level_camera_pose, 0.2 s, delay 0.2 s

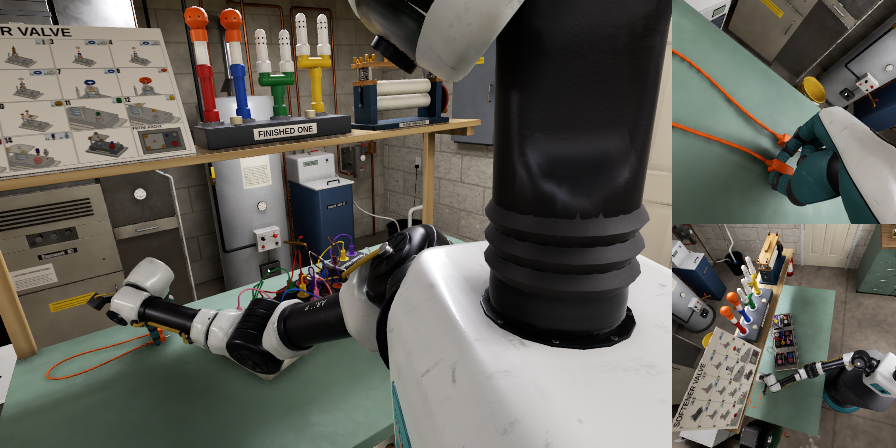R -466 531 778, 0 100 0, -52 0 86, 2, tips 15 35 124, 16 60 125, 7 44 70, -10 40 61, -21 40 55. Base. Camera 547, -2 32 95, 100 6 0
R384633444500600500448500586002t500500500i500500500m500500500r500500500l500500500 B500500500

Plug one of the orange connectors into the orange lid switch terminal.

R384630444500600500448500585000t501508498i501493498m500500496r500500497l500500497
